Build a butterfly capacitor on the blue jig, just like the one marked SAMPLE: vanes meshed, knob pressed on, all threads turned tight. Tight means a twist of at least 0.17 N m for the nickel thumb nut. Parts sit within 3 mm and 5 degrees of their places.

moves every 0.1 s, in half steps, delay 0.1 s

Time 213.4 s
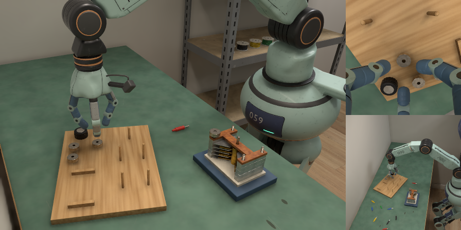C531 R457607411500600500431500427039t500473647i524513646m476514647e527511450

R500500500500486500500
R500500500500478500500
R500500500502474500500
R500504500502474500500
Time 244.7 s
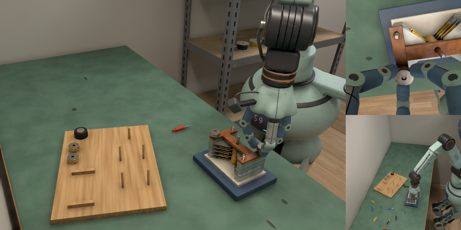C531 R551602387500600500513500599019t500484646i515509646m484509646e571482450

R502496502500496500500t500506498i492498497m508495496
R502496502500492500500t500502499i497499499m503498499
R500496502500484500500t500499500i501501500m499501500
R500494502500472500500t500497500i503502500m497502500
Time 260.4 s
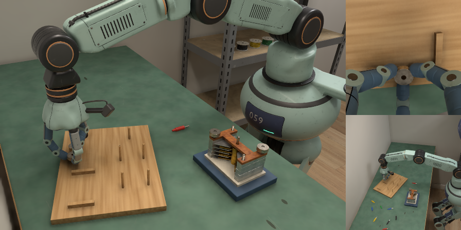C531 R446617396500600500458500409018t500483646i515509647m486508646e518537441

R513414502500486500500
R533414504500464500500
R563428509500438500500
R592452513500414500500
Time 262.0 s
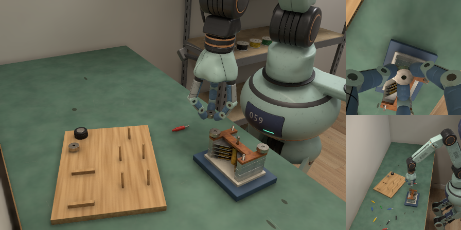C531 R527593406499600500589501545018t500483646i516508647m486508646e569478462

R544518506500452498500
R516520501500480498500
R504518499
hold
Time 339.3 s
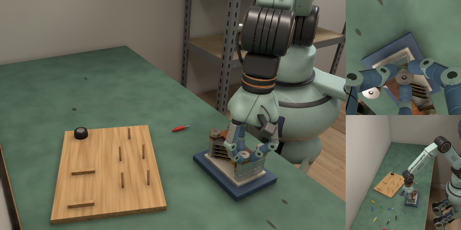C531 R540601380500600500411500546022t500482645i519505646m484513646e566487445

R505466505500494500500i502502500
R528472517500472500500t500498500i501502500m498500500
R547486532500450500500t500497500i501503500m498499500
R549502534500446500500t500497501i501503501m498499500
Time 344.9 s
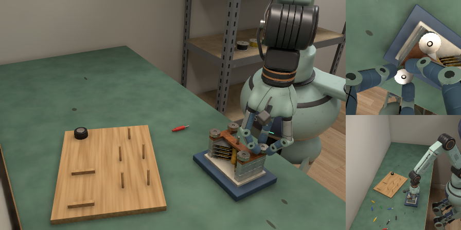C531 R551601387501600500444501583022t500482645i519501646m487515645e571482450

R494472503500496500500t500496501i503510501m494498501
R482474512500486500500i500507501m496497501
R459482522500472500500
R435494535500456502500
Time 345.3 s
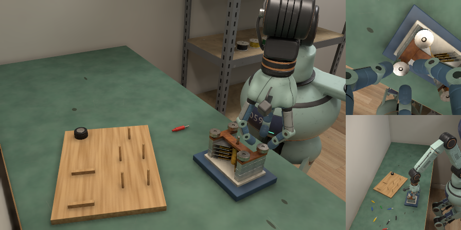C531 R549596388501600499440501580032t500476646i522511646m480514646e572480454

R420500541500444502500
R420504541500442502500
R431508535500450502500
R454512525500466502500
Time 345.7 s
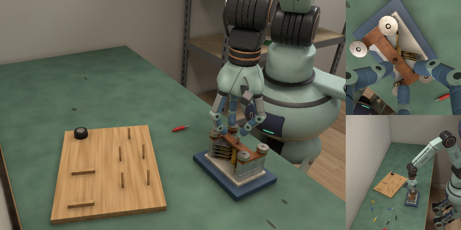C531 R533596397500600500414501551032t500476646i521512647m479512646e568480457

R472512515500480502500
R489508506
hold
hold
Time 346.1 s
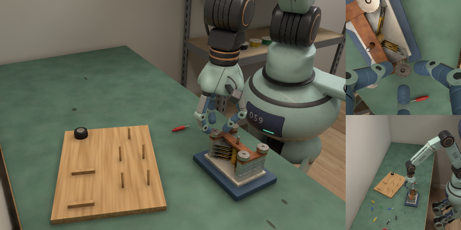C531 R527598401500600500407500536032t500476646i521512647m479512646e566481457

R502508500502500500500
R502516500
R500516498
R500512500
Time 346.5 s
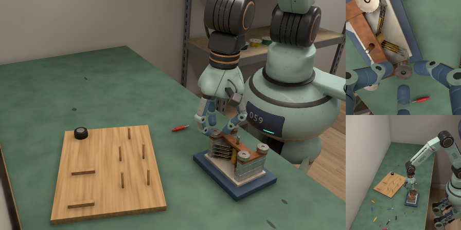C531 R527600401500600500407500536032t500476646i521512647m479512646e565481456

R500508500
R500504500
hold
hold
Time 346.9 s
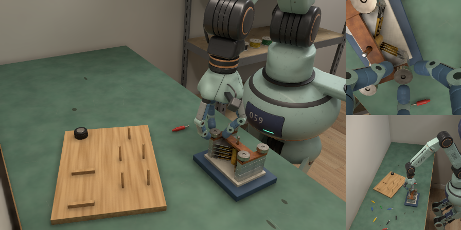C531 R527601400500600500407500536032t500476646i521512647m479512646e564482455

Rt500504500i496498500m504497500
hold
Rt500504500i496498500m504497500
Rt500504500i495497500m504497500
Rt500504500m504498500
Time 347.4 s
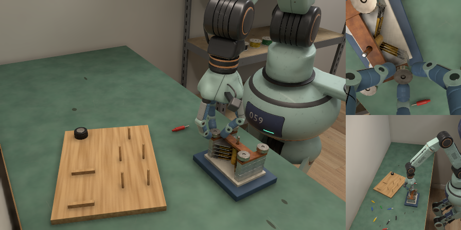C531 R527601400500600500407500536024t500480646i517510647m483510647e564482455

Rt500499500i495497500m501500500
Rt500505498i493496496m507496496
Rt500515492i481489487m520488487
Rt500524487i472484479m529483479
Rt500518490i477487484m524486484
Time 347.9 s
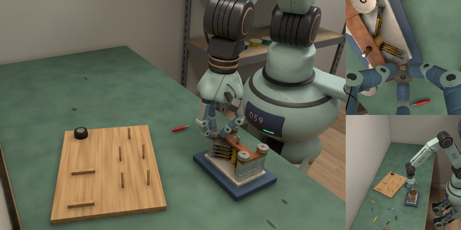C531 R527602400500600500407500536018t500483646i514508646m485508646e564482455

R500500500500510500500i478488486
R500500500500528500500t500518491i477488485m524486484
R500498500500542500500t500518490i476488484m525485483
R500498500500546500500i474489484m524484483
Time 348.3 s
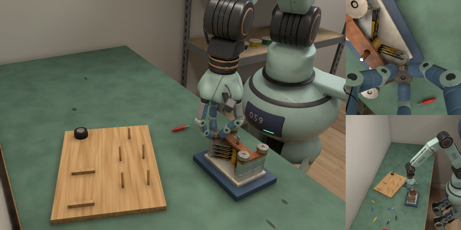C531 R527602400500600501413500549017t500484645i515506646m486510646e564482455

R500498500500546500500t500519490i473490483m524482482
R500498500500546500500t500521488i469491480m525479479
R500498500500546500500t500523486i465491476m526475476
R500498500500546500500i464493476m525473476
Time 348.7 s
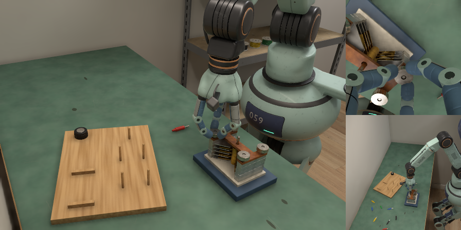C531 R527602400500600501435500576017t500484645i517502645m490514645e564482455

R500498500500538500500t500523486i464495477m523471477
R500500500500492500500i463497477m522469476
Ri464499478m521467476
hold
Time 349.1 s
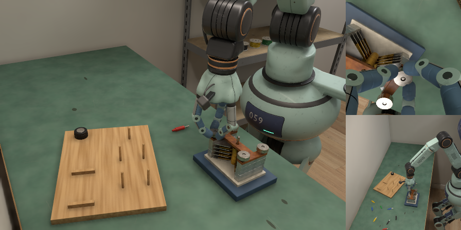C531 R526602400501600500443500582016t500484645i514500644m489515645e564482454

Rt501524486i466500479m522467475
Rt501524486i466501479m522466475
Rt501518490i472498484m520473481
R505498503500496500500t500506497i491499496m508491496
R507498505500490500500t500499500i502498500m501501500
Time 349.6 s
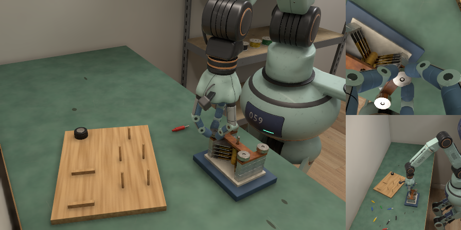C531 R526602400500600500442500582016t500484645i513503645m488514646e564482454

R505498505500484500500t500497500i503500500m499502500
R503496504500474500500t500496500i503501500m497502500
R502498502500450500500i501501499
R500500500500426500500t500499500
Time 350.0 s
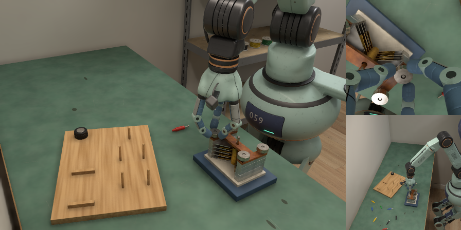C531 R527601400500600500430500571024t500480645i519503646m486516646e564482455

R498502500500414500500t500501500
R498502502500416500500i501501500m499500500
R500502502500450500500t500499501i502505501m497497500
R500502500500482500500
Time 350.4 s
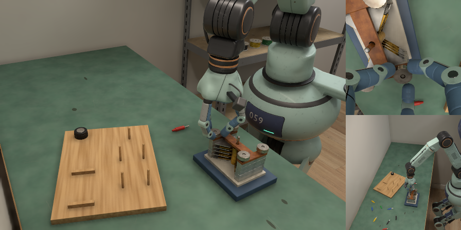C531 R527601401500600500402500520026t500480646i519504645m485517646e564482455

hold
R500500500t500499500i500503500m498499500
Rt500504501i495502501m502495501
Rt500504500m502495500
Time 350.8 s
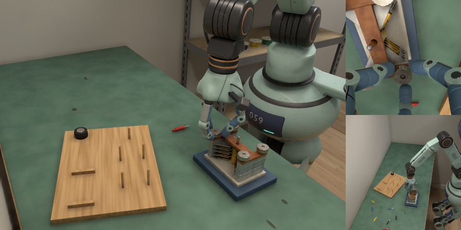C531 R527602401500600500401500517028t500478646i520509646m482514646e564482455

Rt500505500m503496500
Rt500500499i495498500m505496500
R498500500i495497500
Rt500506498i493496497m506496497
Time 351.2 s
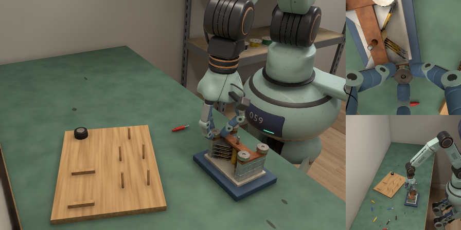C531 R527601401500600500401500517022t500480647i516509647m484509647e564482455

Rt500518492i481489488m518490488
Rt500527485i471484477m529484477
R500500500500502500500t500529483i468482474m531483475
R500498500498516500500t500527484
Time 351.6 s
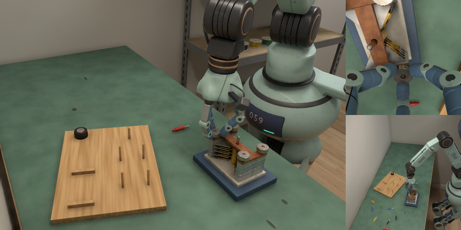C531 R527602401500600500401500517017t500482646i515508646m486507646e564482455

R500498500500530500500m530484477
R498498498500536500500m529483477
R498498498500534500500
R498498500500526500500
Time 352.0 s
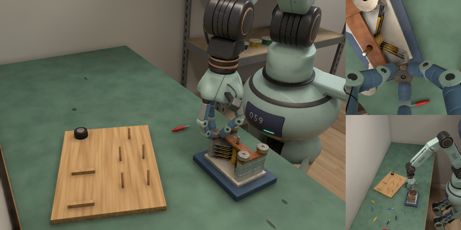C531 R527602401500600500407500538017t500483646i515506646m487510646e564482455

R498498500500518500500i467487475m528479476
R500498500500514500500
R500498500500512500500
R500498500500512500500t500524486i469491479m524478479
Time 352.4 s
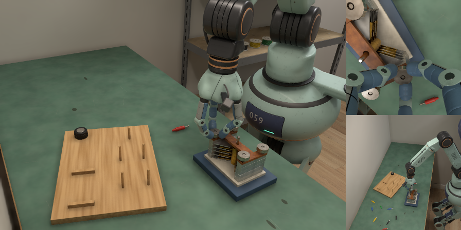C531 R527602401500600500413500550017t500483646i516504646m488511646e564482455

R498498500500514500500i467491478m525477478
R498498502500522500500t500526485i466491476m526475476
R500498502500532500500m525475476
R500498502500538500500i465492476m525474476
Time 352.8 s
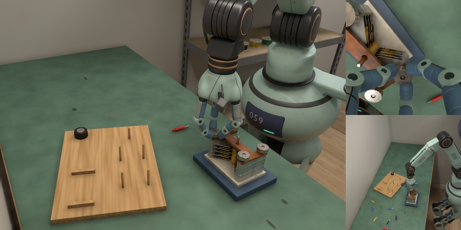C531 R527602401500600500421500562017t500483646i516503645m489512645e564482455

R498498502500536500500i464494476m524472476
R498498502500528500500
R498498502500518500500t501525485i463497477m522469476
R500500500500492500500
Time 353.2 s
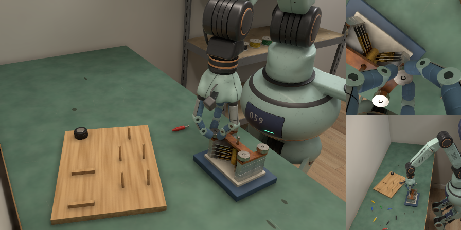C531 R527602400501600500437500577017t500484646i516501645m491514645e564482455

Rt501525485i463500477m520467476
hold
Rt501525485i463501477m520466475
Rt501525484
R500498502t501514493i479497489m515482488
Rt500500501i500499500m501500500
R500496502t500498500i502501500m498501500
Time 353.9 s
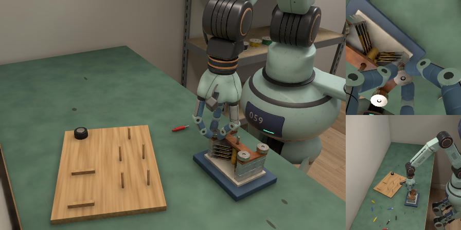C531 R527602400501600500432500574017t500484646i516502645m490514645e564482455

Rt500496500i503503500m496501500
R500488500t500490499i508509500m489503500
R500474500t500484499i513512500m483504500
R494464501t500489500i510512501m486502501
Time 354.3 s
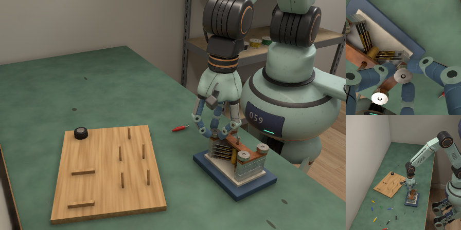C531 R527601401501600500433500574026t500478646i520504646m486515645e565482455

R484462503i504508501
R461472509t500500501m497499501
R430488515
R402498520
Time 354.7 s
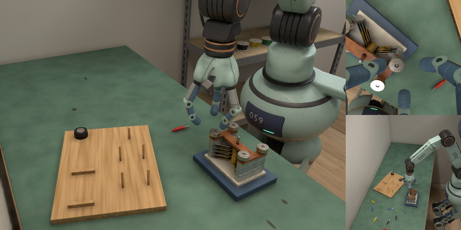C531 R523593402500600500433501574049t500467646i529516647m473517646e565480458

R385500526
R379500527
R377500527500502502500
R377502527
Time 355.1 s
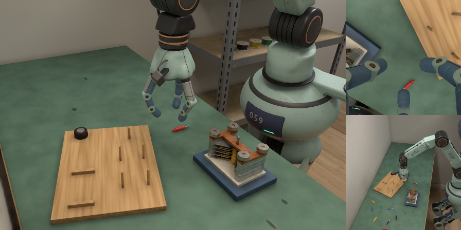C531 R499593407501600500433501574049t500468647i528516647m472517647e555485456

R375502530
R375512530
R375528528500502502500
R380544525
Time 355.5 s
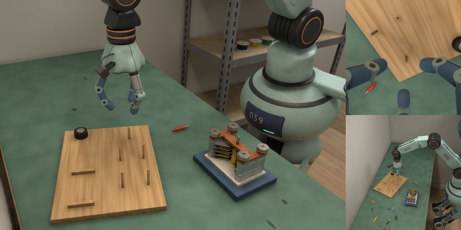C531 R472594414501600500434501575049t500468647i528516647m472517647e540496455

R386556523
R410554519499500504500
R441540513
R471522506
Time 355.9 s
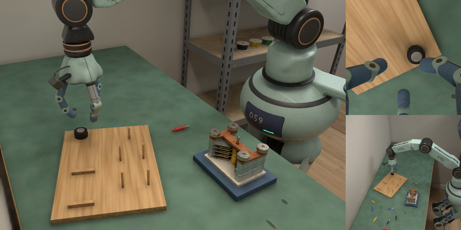C531 R448604420501600500435501576049t500468647i528516647m472517647e523514454

R490508502500500502500
hold
R500500498
hold
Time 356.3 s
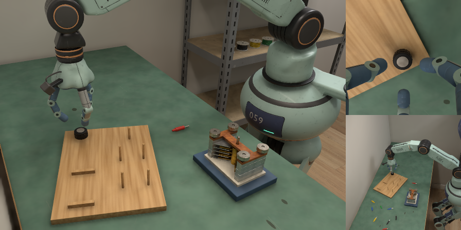C531 R444607421500600500435500576049t500468647i528516647m472517647e520518454

hold
hold
R502500500500488500500
R502502498500478500500
R502510498500484500500
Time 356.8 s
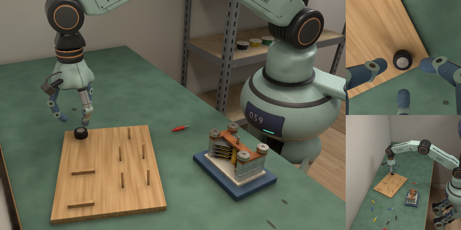C531 R444607421500600500432500573049t500468647i528516647m472517647e520518454

R500520500
R500538500
R500548500
R500544500
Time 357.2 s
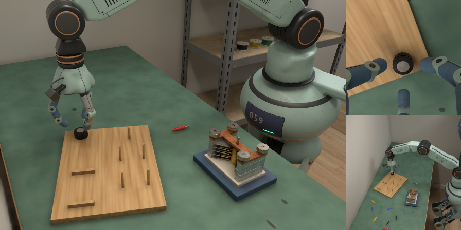C531 R444612421500600500427500568049t500468647i528516647m472517647e519520453

R500528500
R500514500
hold
hold
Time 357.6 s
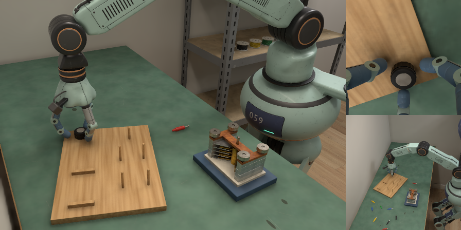C531 R444619421500600500427500568049t500468647i528516647m472517647e518522453

Rt500505500i495498500m504497500
hold
Rt500505500i495497500m504497500
Rt500505500i496497500m505497500
Rt500505500i496497500m505497500
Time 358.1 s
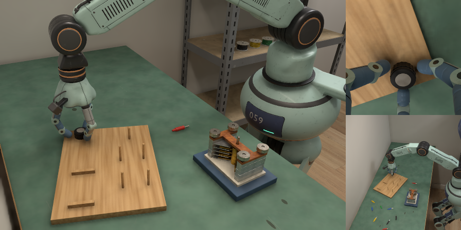C531 R444619421500600500427500568040t500473647i524514647m476514647e518522453

Rt500505500i495497500m505497500
Rt500505500i495497500m505497500
Rt500501500i499500500m501499500
Rt500507496i490495495m510494495
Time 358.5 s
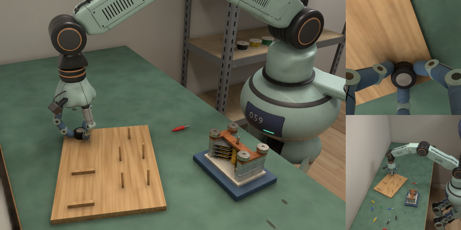C531 R444619421500600500427500568030t500478647i520512647m480512647e518522453

Rt500514493i481489490m519489490
R500498500t500520490i476486485m525486485
R500482500t500518491
R500462500
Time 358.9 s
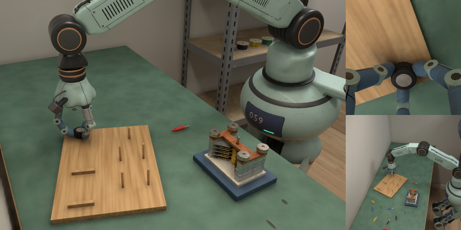C531 R444618421500600500427500568026t500479646i519511646m482510646e518522453

R500440500m523488486
R504424499
R523416494
R546420487
